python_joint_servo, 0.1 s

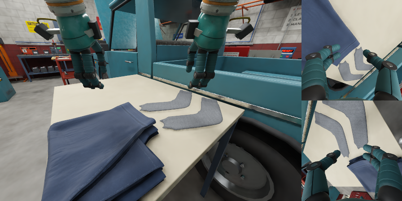R joints 79 50 -57 110 63 -92 -108, 515 -121 999, 42 0 -91, -91 0 -42, 55, tips 0 -37 145, 12 36 147, -12 36 147. L joints 104 61 -91 112 -104 68 77, 515 150 998, 42 -1 -91, 91 0 42, 56, tips 0 37 145, 12 -36 146, -12 -36 147. Torso joints 483. Base. Head 0 26. Camera 200 0 1070, 90 0 -43, 0 -100 0
right.servo_j([1.387, 0.876, -0.996, 1.916, 1.101, -1.610, -1.891])
right.gripper.move(0.055)
right.move_thumb(0.000, -0.037, 0.145)
right.move_index(0.012, 0.036, 0.147)
right.move_middle(-0.012, 0.036, 0.147)
left.servo_j([1.809, 1.068, -1.585, 1.949, -1.812, 1.184, 1.346])
left.gripper.move(0.056)
left.move_thumb(0.000, 0.037, 0.145)
left.move_index(0.012, -0.036, 0.146)
left.move_middle(-0.012, -0.036, 0.147)
torso.move(0.483)
base.move(0.000, 0.000, 0.000)
head.move(0.000, 0.450)

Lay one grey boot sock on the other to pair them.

left.move_middle(-0.012, -0.035, 0.147)
base.move(0.004, -0.009, 0.014)
